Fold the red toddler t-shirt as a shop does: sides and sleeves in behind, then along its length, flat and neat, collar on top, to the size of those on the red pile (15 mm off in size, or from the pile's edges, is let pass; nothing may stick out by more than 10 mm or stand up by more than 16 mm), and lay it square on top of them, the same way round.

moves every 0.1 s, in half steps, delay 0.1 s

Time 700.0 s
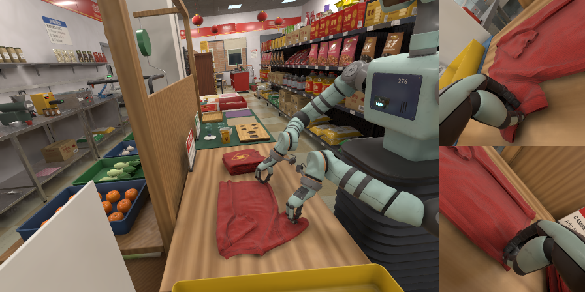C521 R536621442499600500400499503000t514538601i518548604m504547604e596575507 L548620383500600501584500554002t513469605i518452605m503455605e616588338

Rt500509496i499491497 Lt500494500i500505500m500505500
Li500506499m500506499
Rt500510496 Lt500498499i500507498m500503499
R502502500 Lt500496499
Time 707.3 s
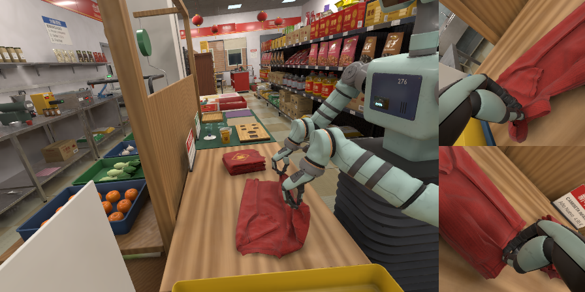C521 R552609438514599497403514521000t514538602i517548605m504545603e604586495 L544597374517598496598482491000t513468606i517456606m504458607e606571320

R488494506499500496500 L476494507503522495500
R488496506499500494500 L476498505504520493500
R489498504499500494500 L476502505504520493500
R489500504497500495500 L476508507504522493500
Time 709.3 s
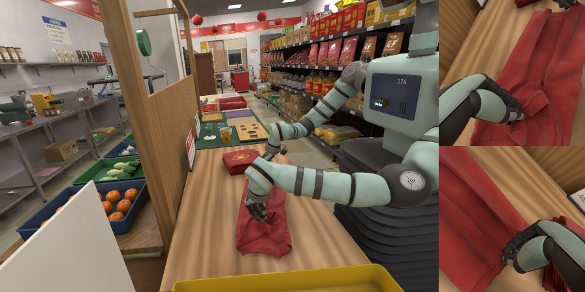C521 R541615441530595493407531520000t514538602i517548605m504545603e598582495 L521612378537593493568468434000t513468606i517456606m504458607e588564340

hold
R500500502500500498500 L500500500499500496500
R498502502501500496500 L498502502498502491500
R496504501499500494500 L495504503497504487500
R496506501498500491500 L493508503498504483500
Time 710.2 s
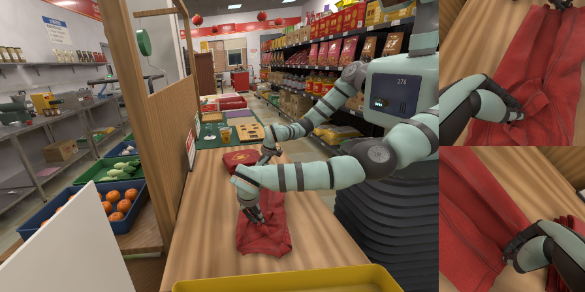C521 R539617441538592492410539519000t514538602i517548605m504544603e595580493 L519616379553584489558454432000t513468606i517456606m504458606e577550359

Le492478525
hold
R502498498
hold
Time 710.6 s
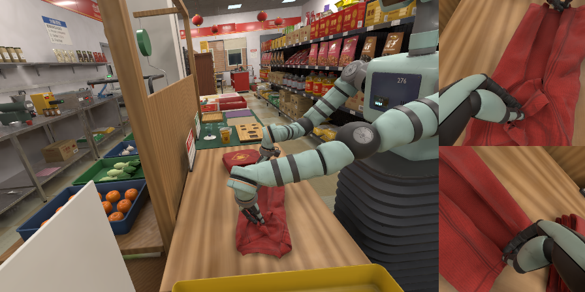C521 R539618442540591492411540519000t514538602i517548605m504544603e595579492 L519616379554584488558454433000t513468606i517456606m504458606e577547362

hold
hold
hold
L508496500500500498500
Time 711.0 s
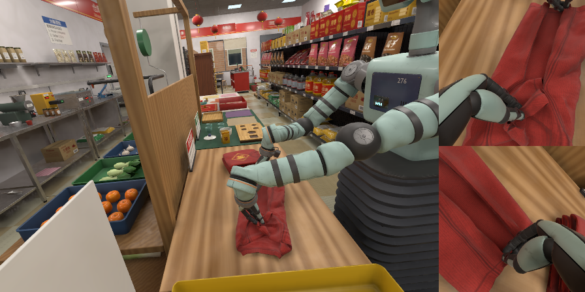C521 R539618442540591492411540519000t514538602i517548605m504544603e595579492 L519616379554583488558453433000t513468606i517456606m504458606e577547362

R504496499498500498500t500506497i500493497m500500499 L510496500t501481493i500510496m499505497
R502494498t500495501i500501499m500506501 L510496500500500498500t500495497i501499498m499496498e500498502
Rt499486502i500507500m500511502 Lt500506499i501491500m499489499e499490506
R502494500t499484503i500508501m500511502 L508494500498500500500t500509499i500490499m500488499
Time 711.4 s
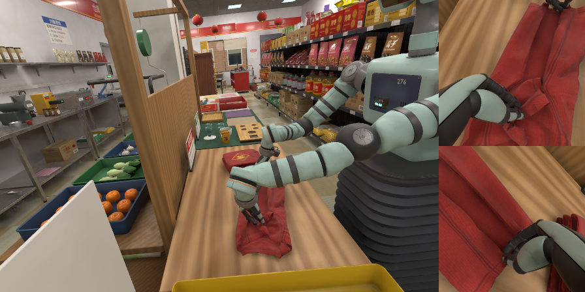C521 R538617441541591491411542519004t513534603i518549604m504550604e595580492 L519616379555583489557453433001t513467605i518453605m503454605e576547363

L508494500t500511499i500491500m500490500
R502494500m500502500 Lt500506500i500496500m500496500
R500492502t500498500 L508494500t500502500i500499500
hold
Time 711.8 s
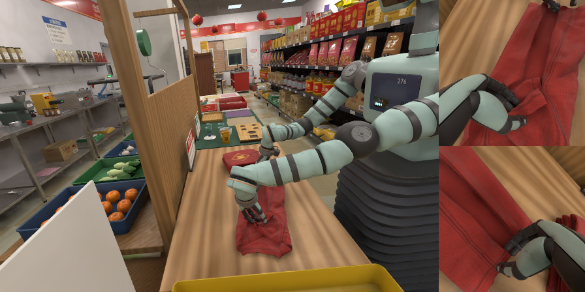C521 R538617441541591491411542519022t513522605i518556606m504556605e595579492 L520616379555582488557452433019t513477604i518445605m503445605e576547363

L506494499500500500500t500499500
hold
hold
hold
hold
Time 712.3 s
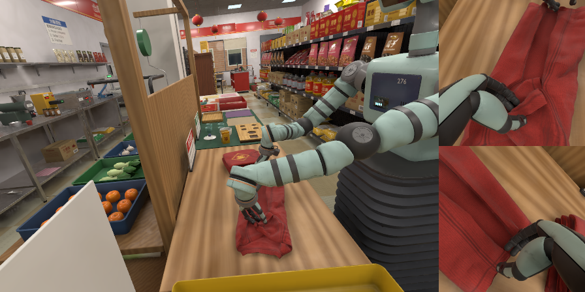C521 R538617442541591491411542519022t513522605i518556606m504556605e595579492 L520616379555582488557452433018t513476604i518445605m503445605e576547362

R502494498501500504500 L504494501503502505500e509524471
R502488498503500507500 L504488499504502509500e521550443
R502484498502500509500 L509484498503500513500e527556434
R502480498501500513500 L505478497504498519500e528544441
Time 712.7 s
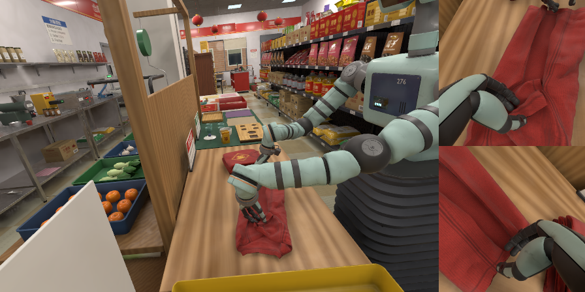C521 R538615441536593492409536519022t513522605i518556606m504556605e595580493 L519614379549587489560458432018t513476604i518445605m503445605e580556352

R504476501503498515500 L502472500505498524500
R503474503502496517500 L502468502505496524500
R503472505502494517500 L502468502504494526500
R501470504502492517500 L502468500504492526500
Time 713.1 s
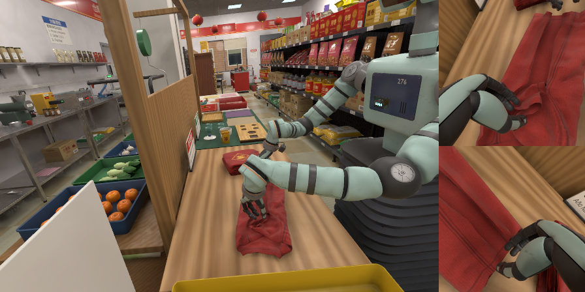C521 R538610442525597495405526517022t513522605i518556606m504556605e597580496 L519609379534594492568470433018t513476604i518445605m503445605e587563341

R501468504502490517500 L502468498505492524500
R503468505502490517500 L505468497503492523500
R503468507502490517500 L507466497503490523500
R503468507502488517500 L507466495505488524500
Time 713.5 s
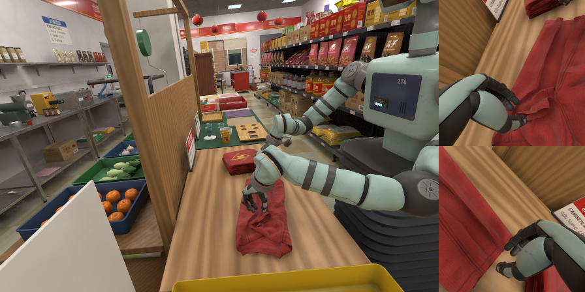C521 R538604443512599498401513510022t513522605i518556606m504556605e597580500 L519602379516599496576485437018t513476604i518445605m503445605e593567333

R502468509502488517500 L507468495503490521500
R502470509501488515500 L507472495502492517500
R503476507502490511500 L507476495503492515500
R501482504500494508500 L507482497504494511500
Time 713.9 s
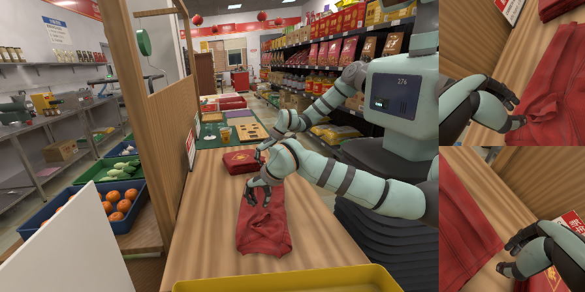C521 R537598445501600500400501501022t513522605i518556606m504556605e598578504 L519596377501600500582499443018t513476604i518445605m503445605e598569328

hold
R502496500500498502500
L502496500
hold
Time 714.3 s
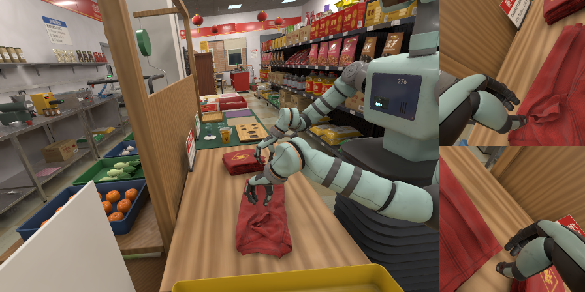C521 R537597445499600500400499500022t513522605i518556606m504556605e598578505 L520596377500600500583500444018t513476604i518445605m503445605e599570327

R502496500
L502498498500494500500
L505498497500490500500
L507500497500484500500
L507502495498480502500
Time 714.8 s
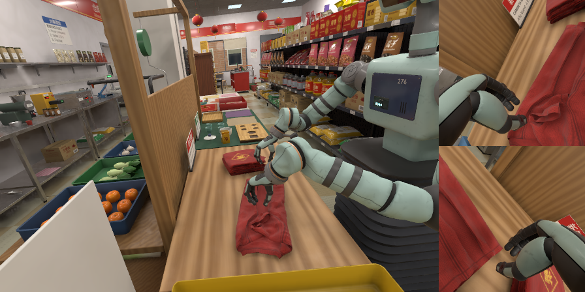C521 R537597445499600500400499500022t513522605i518556606m504556605e598578505 L520596377500600501585500448018t513476604i518445605m503445605e600570327

L510504494498476502500
L512506494500472500500
L511506496500472500500
L509508496500472500500
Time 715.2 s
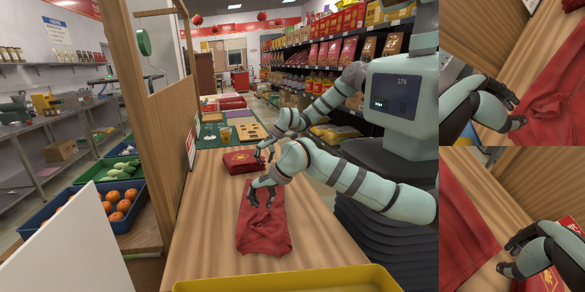C521 R537597445499600500400499500022t513522605i518556606m504556605e598578505 L522598375500600500594500465018t513476604i518445605m503445605e602573327

L509508498500472500500
L511508498500474500500
L511510498500474500500
L511510498500472500500
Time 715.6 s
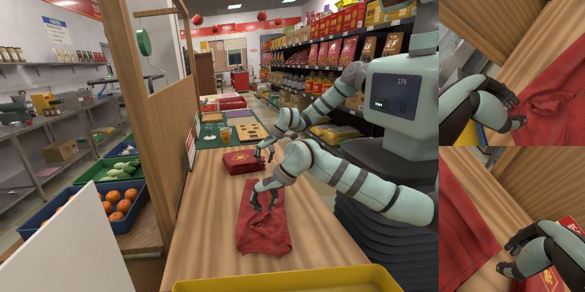C521 R537597445499600500400499500022t513522605i518556606m504556605e598578505 L523601375500600500599500488018t513476604i518445605m503445605e604577329

L510510500498472500500
L510510500498472500500
L510510500500472502500
L510512500500472502500
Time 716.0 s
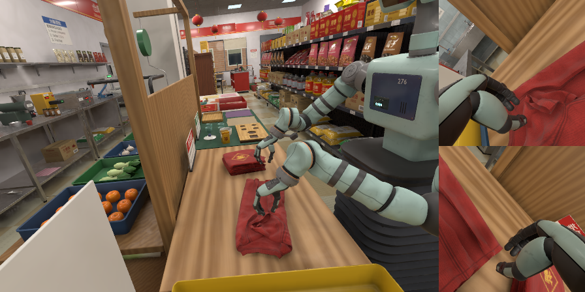C521 R537597445499600500400499500022t513522605i518556606m504556605e598578505 L525603375500600500600500507018t513476604i518445605m503445605e606580334

L510514500498470500500
L512518503500468500500
L512520503500468500500
L511520505498468500500
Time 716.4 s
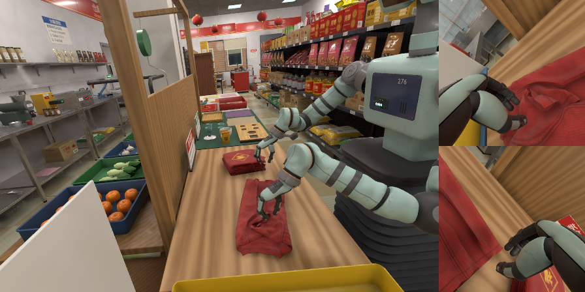C521 R537597445499600500400499500022t513522605i518556606m504556605e598578505 L527607375500600500595500530018t513476604i518445605m503445605e608584340

L509518504498474500500
L507514506500480500500
L502508509500488500500
L497504512
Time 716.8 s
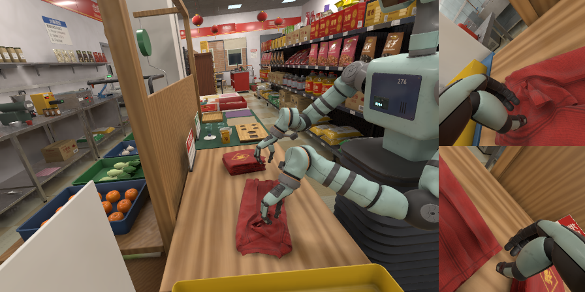C521 R537597445499600500400499500022t513522605i518556606m504556605e598578505 L528612376501600500588500547018t513476604i518445605m503445605e609587347

L492502517500498500500
L489500522
L486500526
L486500526
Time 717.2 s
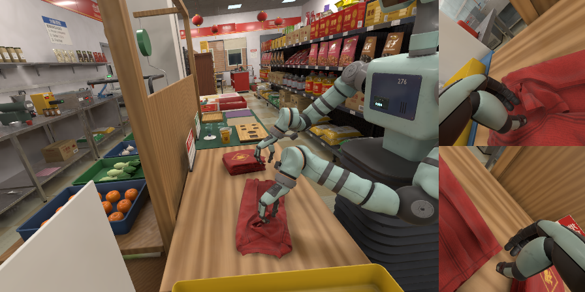C521 R537597445499600500400499500022t513522605i518556606m504556605e598578505 L526612380501600500588500548018t513476604i518445605m503445605e606585350

L486502524e481486512
L487502522500498502500e478484505
L490504518e479484503
L490506518e481484504
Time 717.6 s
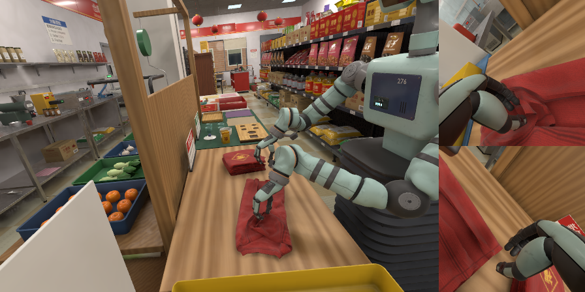C521 R537597445499600500400499500022t513522605i518556606m504556605e598578505 L522614385500600499587500549018t513476604i518445605m503445605e602583353

L488506518
L490508518
L490508516
L493508513
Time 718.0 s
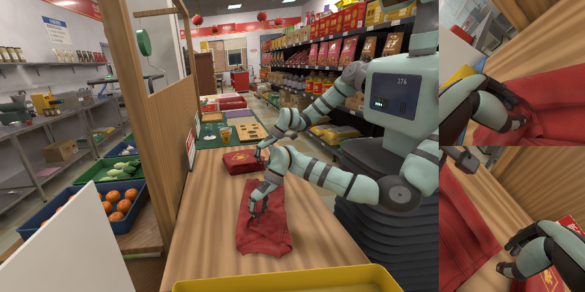C521 R537597445499600500400499500022t513522605i518556606m504556605e598578505 L520616389500600499587500549018t513476604i518445605m503445605e599580355

L496506509
L496504507
hold
hold
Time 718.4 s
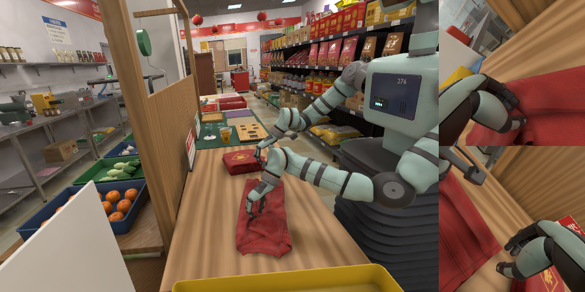C521 R537597445499600500400499500022t513522605i518556606m504556605e598578505 L518618391500600499587500549018t513476604i518445605m503445605e598579357

hold
R502498498502496500500t500495500i500505500m500505500 L502492498t500506500i500494500m500494500
R503500497502490500500t500490500i500511500m500511500 L502488498t500512500i500489500m500489500
R505502495500484500500t500485500i500515500m500515500 L502484498502498500500t500516500i500484500m500484500
R506502493500480498500 L503480497502496500500
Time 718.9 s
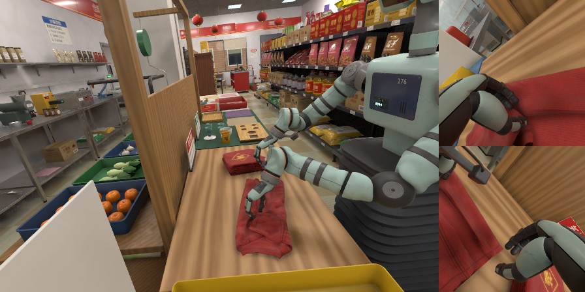C521 R537598444499600500400499495035t513516605i518563606m504563605e598577507 L518617391500600500587500549033t513483605i518438605m503437605e598579357

R508504492500476498500t500493500 L505478495500494500500
R509506490500472500500 L506480491500492500500
R509506488500470500500 L507482487500490500500t500502500e498498498
R510504484500472500500 L509482486500486500500e495496495
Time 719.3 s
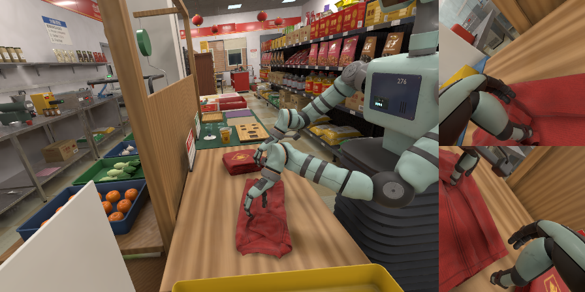C521 R539599443500600501403500476053t513507605i518572606m504572605e598575510 L519613390500600501584500554052t513493605i518428605m503428605e598580357

R510506482500472500500 L512482482500482500500e497498495
R512506482498472500500 L514482476500480500500e502502498
R513506480498472500500 L516484475500478500500
R513506480500470500500 L518486475500478500500
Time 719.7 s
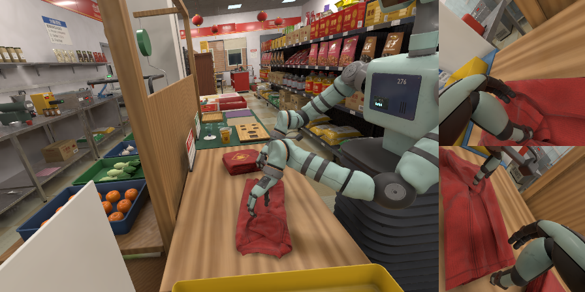C521 R541601439500600500410500455053t513506605i518572606m504572605e598574512 L521610385500600501576499565053t513494605i518428605m503428605e599581357

R513506480500470500500 L518488475498478500500
R513506480500472500500 L516490475498478500500
R512508482500472500500 L516492475500478500500
R512508482500472500500 L518496475500478500500
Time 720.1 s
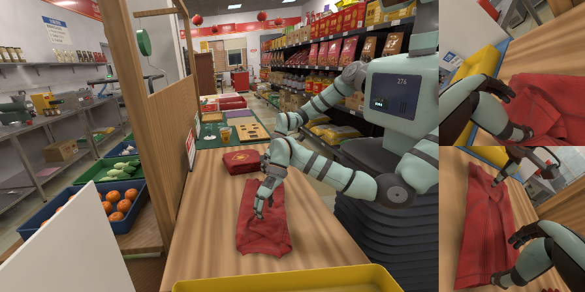C521 R543603435500600501423500437053t513506605i518572606m504572605e597573512 L524608380500600501564499577053t513494605i518428605m503428605e602583360

R513508480500470500500 L518498473498478500500
R513508480500468500500 L520500474498478500500
R514508483500466500500 L523500470500476500500
R516506483498464500500 L523502470500474500500
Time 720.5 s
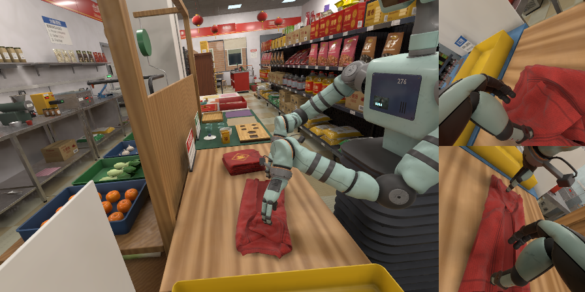C521 R545606431500600501440500420053t513506605i518572606m504572605e596572512 L528608374500600501550499587053t513494605i518428605m503428605e605586363

R514508483498466500500 L523504472498474500500e511508507
R514510483500468500500 L522506474498476500500e509506506
R512512484500472500500 L520508476500480500500
R509512486500476500500 L517508481500482500500
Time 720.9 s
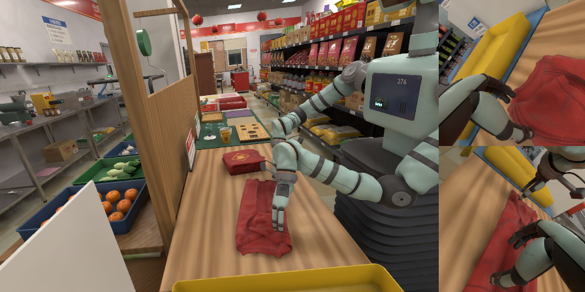C521 R548608427499600500462500408053t513506605i518572606m504572605e594571510 L533610368500600500533500594053t513494605i518428605m503428605e608588365

R509516490500482500500 L511510488498486500500
R506520493500488500500 L506514493498488500500
R505526495500492500500 L505522495500492500500
R503530497500494500500 L503528497500494502500
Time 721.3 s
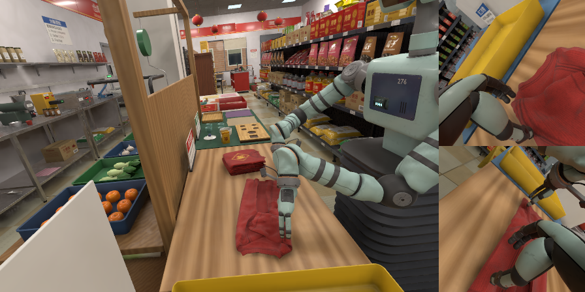C521 R549613425500600500473500404053t513506605i518572606m504572605e594572508 L535613366500600500523500597053t513494605i518428605m503428605e609588366

R502526498 L502526498
R502518500 L502520498
R502508500 L502510498
R502500498
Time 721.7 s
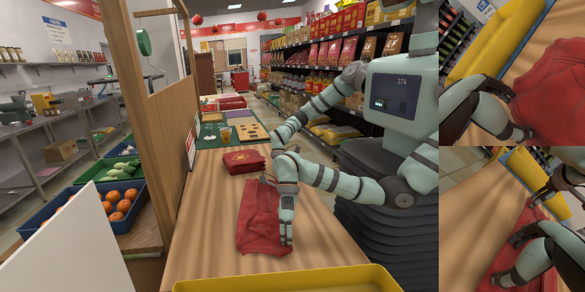C521 R549619425500600500475500403053t513506605i518572606m504572605e595574507 L535619366500600500521500598053t513494605i518428605m503428605e610589364

hold
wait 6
R502498498 L502498500
R502500498 L502500500
R502502498
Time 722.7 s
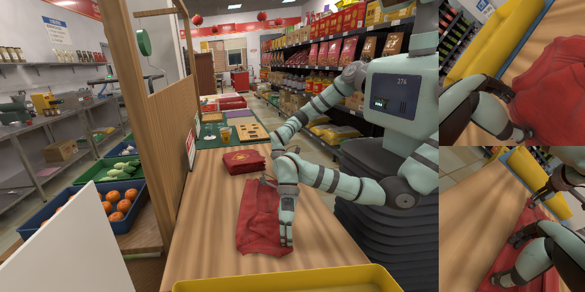C521 R549619425500600500475500403053t513506605i518572606m504572605e595574507 L535619366500600500521500598053t513494605i518428605m503428605e610589364

R502504498 L502500498
R502504500 L502500498
R500502500 L502500498
R500502500 L502500500
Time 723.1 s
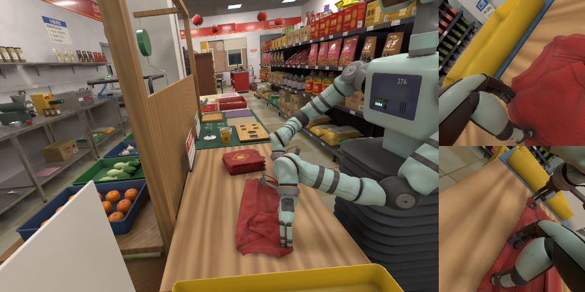C521 R549620424500600500475500403053t513507605i518572606m504572605e595575507 L535620366500600500521500598053t513494605i518428605m503428605e610589364

L502500500
Lm501500500
R502502500 L500502498
Rm500501501
R502502500
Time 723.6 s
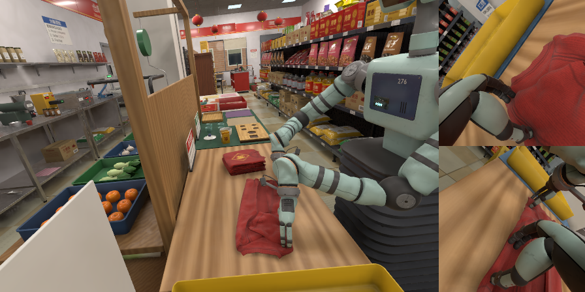C521 R549620424499600499475499403053t513507605i518572606m504572605e596575507 L535620366499600500521500598053t513494605i518428605m504428605e610589364

Lt500499500m500499501
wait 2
R502496500502498498500i500500499m499502501 L502492498500498498500
R502486500 L502482498m499499500
R500472502 L502470500
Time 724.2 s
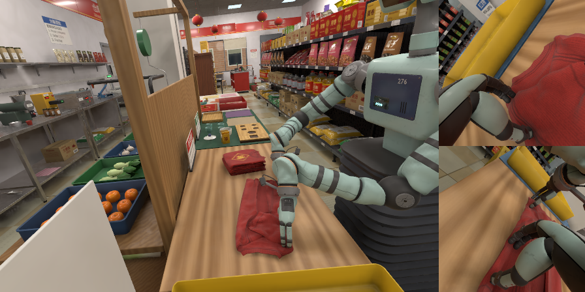C521 R549619425500600500476500403053t513507605i518572605m503573606e595574507 L535618366500600500521500598053t513493605i518428605m504428606e610589365

R499462504 L503462503
R498456508i500500501m501499500 L504456509500506500500m500501500e492494506
R493454511m501499499 L505454515500512500500e492494500
R489456512 L506456520500514500500e494496501
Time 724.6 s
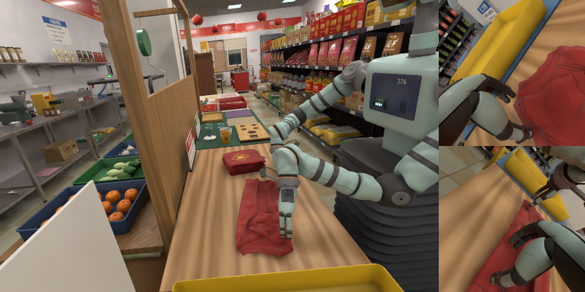C521 R548611426500600500476500403054t513506605i518572605m503573606e592570509 L535610367500600500525500597052t513493605i518428605m503428606e609588367

R487462513 L507462522500518500500e496498501
R487470513 L506472520500516500500e498498500
R491480510 L507480516500512500500
R497488505 L504488509500508500500
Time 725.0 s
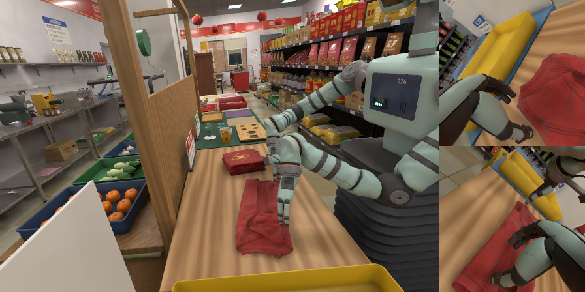C521 R545605429500600500476500403053t513506605i518572606m504572605e590566511 L536604372500600500536500593052t513493605i518428605m503428606e609588367

hold
hold
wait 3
L502496500 B500500501
R504496501 L502496502 B500499502
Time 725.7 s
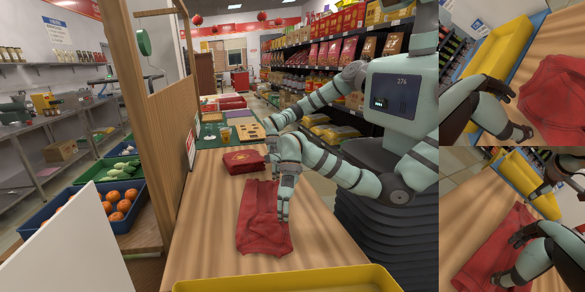C521 R545604429500600500476500403053t513506605i518572606m504572605e590566511 L536603372500600500537500593052t513493605i518428605m503428606e609588367

R503496503 L499498504500502500500 B500498504
R503498505500502500500 L499498506 B500498505
R503498507500504500500 L499496506500502500500 B501498507
R505498507502504500500 L498496508502504500500 B501497508
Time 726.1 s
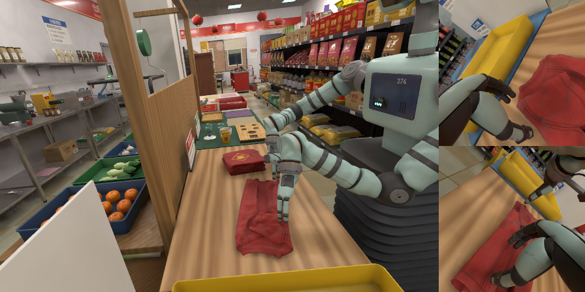C521 R545604429500600500476500403053t513506605i518572606m504572605e589566512 L536603372500600500537500593052t513493605i518428605m503428606e609587368

R505498507502504500500 L496498509502504500500 B501496510
R504496509500504500500 L498498510500504500500 B500496511
R506496512500504500500 L497498512500506500500 B501496512
R508498512500506500500 L497496514500506500500 B501495514
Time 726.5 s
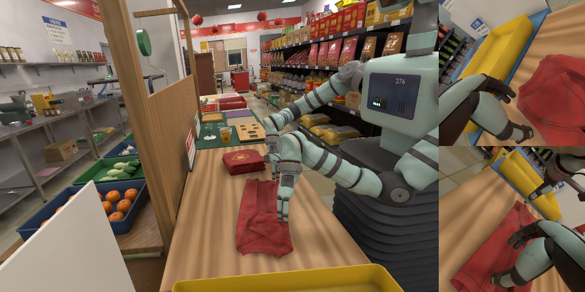C521 R545604430500600501476501403053t513506605i518572606m504572605e587566514 L536603373500600500537499593052t513493605i518428605m503428606e610587368

R506498512500506500500 L493496515500506500500 B501494515
R505498513500506500500 L492498517500506500500 B501494516
R507498516500508500500 L494498517500508500500 B501493517
R509498514500508500500 L494498517500508500500 B501493519
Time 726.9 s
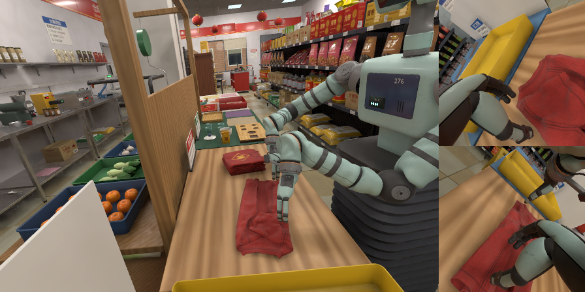C521 R545604430500600501476501403053t513506605i518572606m504572605e584566516 L536604373501600500537500593052t513493605i518428605m503428606e610586368

R509496514500508500500 L492496519500508500500 B501493520
R507496516500508500500 L492496519502508500500 B501493520
R509496516500508500500 L492496519502508500500e487492493 B502492521
R508498518500508500500 L491496521500508502500 B502492522
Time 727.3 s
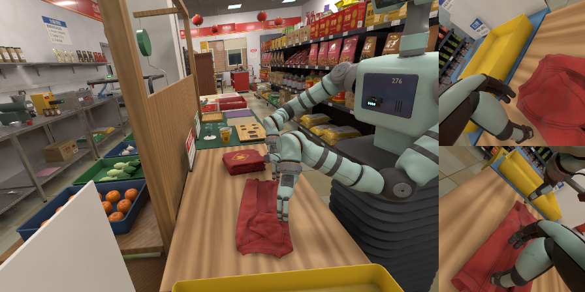C521 R545604430500600501476501403053t513506605i518572606m504572605e579566518 L536603373501600501537499593052t513493605i518428605m503428606e611584369

R508498520500510500500 L491498522500510500500 B501492522
R510496519500510500500 L491498522500510500500 B501491523
R510496519500510500500 L491496522500510500500 B502491524
R508498520500510500500 L491496522502510500500 B502491524
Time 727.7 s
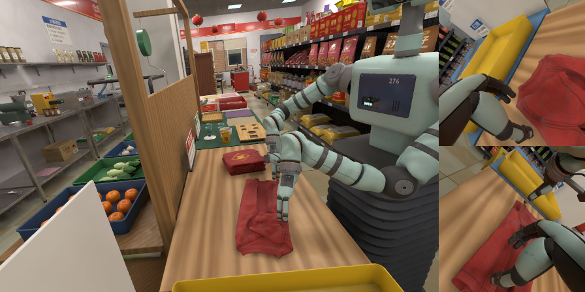C521 R545604430500600500476500403053t513506605i518572606m504572605e574566521 L536603373501600500537500593052t513493605i518428605m503428606e611583369

R508498518500510500500 L489498522502510500500 B502491524
R510496519502508500500 L489498522500510502500 B502491524
R510498521502508500500 L491496522500510502500 B502491524
R510498521500510500500 L493496523500510500500 B501491524
